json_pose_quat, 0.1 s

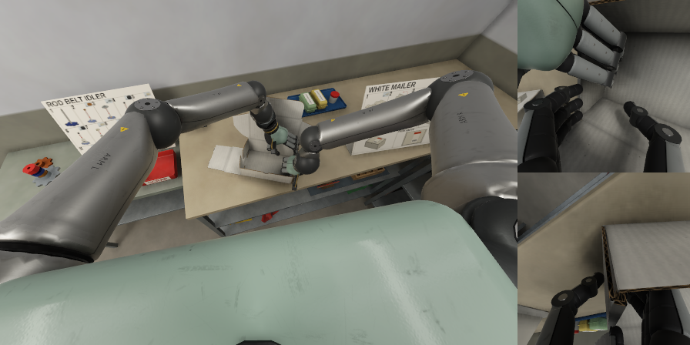R 457 -236 33, 42 -12 -90, 33 94 3, 15, tips 0 -8 145, 23 28 145, 0 25 146, -23 24 146. L 517 -207 79, -16 -44 -88, 30 83 -47, 61, tips 0 39 145, 23 -39 147, 0 -39 147, -23 -40 147. Base. Head -11 62. Camera 112 -11 696, 46 -9 -88, -18 -98 0
{"right": {"position": [0.457, -0.236, 0.033], "rotation": [0.222, 0.167, 0.960, -0.024], "gripper": 0.015, "thumb": [0.000, -0.008, 0.145], "index": [0.023, 0.028, 0.145], "middle": [0.000, 0.025, 0.146], "ring": [-0.023, 0.024, 0.146]}, "left": {"position": [0.517, -0.207, 0.079], "rotation": [0.043, -0.167, -0.955, 0.240], "gripper": 0.061, "thumb": [0.000, 0.039, 0.145], "index": [0.023, -0.039, 0.147], "middle": [0.000, -0.039, 0.147], "ring": [-0.023, -0.040, 0.147]}, "base": [0.000, 0.000, 0.000], "head": [-0.186, 1.080]}

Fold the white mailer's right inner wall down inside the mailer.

{"right": {"position": [0.452, -0.232, 0.047], "rotation": [0.187, 0.182, 0.965, -0.018], "gripper": 0.044, "thumb": [0.000, -0.027, 0.143], "index": [0.023, 0.041, 0.146], "middle": [0.000, 0.038, 0.147], "ring": [-0.023, 0.037, 0.146]}, "left": {"position": [0.521, -0.201, 0.058], "rotation": [0.039, -0.155, -0.966, 0.205], "gripper": 0.046, "index": [0.023, -0.026, 0.146], "middle": [0.000, -0.025, 0.147], "ring": [-0.023, -0.023, 0.145]}}
